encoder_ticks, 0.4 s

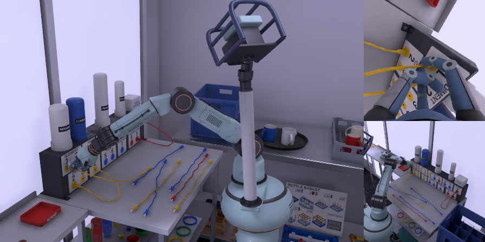R joints -32 43 72 -56 27 76, 685 340 140, 71 5 -71, 71 -4 71, 16, tips 0 28 100, 10 -4 141, -9 -4 141. Torso joints 286. Base. Camera -285 1545 889, 33 -88 -33, -93 -36 2
1681,2539,2873,1405,2354,2918,16,0,28,100,10,-4,141,-9,-4,141,286,0,0,2048

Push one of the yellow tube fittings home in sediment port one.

1681,2537,2873,1405,2360,2923,10,0,28,100,15,1,141,-17,2,144,286,0,0,2048
